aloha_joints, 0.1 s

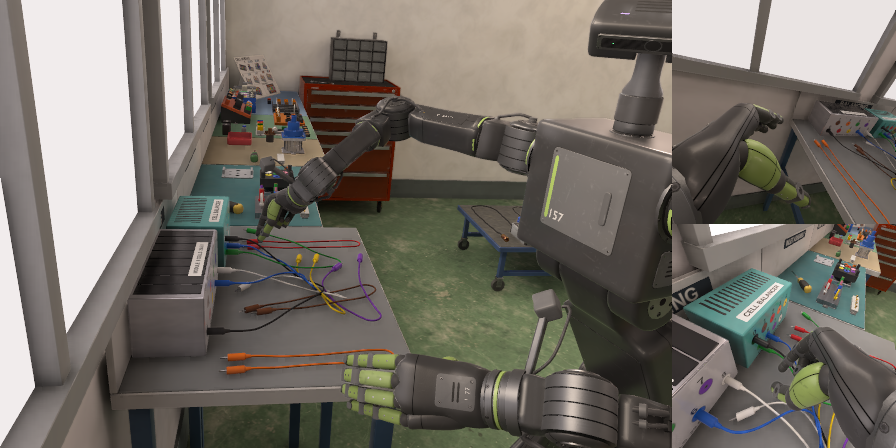R joints 96 65 -113 99 -134 85 -30, 524 -482 116, 45 -7 -89, -14 -99 1, 7, tips 15 31 124, 16 62 125, 6 44 74, -10 40 66, -21 39 59. L joints 32 50 -27 99 102 -43 14, 527 162 191, -2 -85 -53, -96 17 -23, 96, tips 15 12 123, 21 -106 124, 4 -106 125, -13 -107 122, -28 -104 102. Torso joints 456. Base. Camera 833 653 602, -37 -86 -36, -92 38 6
[0.550, 0.871, -0.465, 1.727, 1.775, -0.745, 0.240, 1.00, 0.015, 0.012, 0.123, 0.021, -0.106, 0.124, 0.004, -0.106, 0.125, -0.013, -0.107, 0.122, -0.028, -0.104, 0.102, 1.677, 1.132, -1.973, 1.720, -2.346, 1.475, -0.525, 0.07, 0.015, 0.031, 0.124, 0.016, 0.062, 0.125, 0.006, 0.044, 0.074, -0.010, 0.040, 0.066, -0.021, 0.039, 0.059, 0.456, 0.000, 0.000, 0.000]

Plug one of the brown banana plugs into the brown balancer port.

[0.549, 0.872, -0.464, 1.729, 1.775, -0.744, 0.241, 1.00, 0.015, 0.012, 0.123, 0.021, -0.106, 0.124, 0.004, -0.106, 0.125, -0.013, -0.107, 0.122, -0.028, -0.104, 0.102, 1.658, 1.062, -1.949, 1.808, -2.336, 1.553, -0.450, 0.07, 0.015, 0.031, 0.124, 0.015, 0.062, 0.125, 0.006, 0.044, 0.074, -0.010, 0.040, 0.066, -0.021, 0.039, 0.059, 0.456, 0.000, 0.000, 0.000]
